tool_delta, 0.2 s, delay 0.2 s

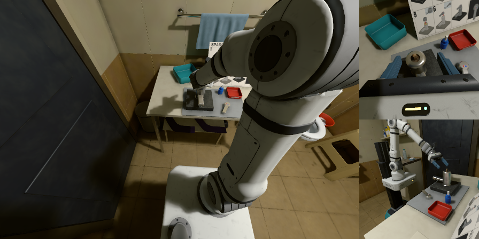R 142 425 595, 27 57 77, 94 1 -34, 80. Base. Camera 622, 0 80 60, 100 0 0

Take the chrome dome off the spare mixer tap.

R496488511502500499500 B500500500
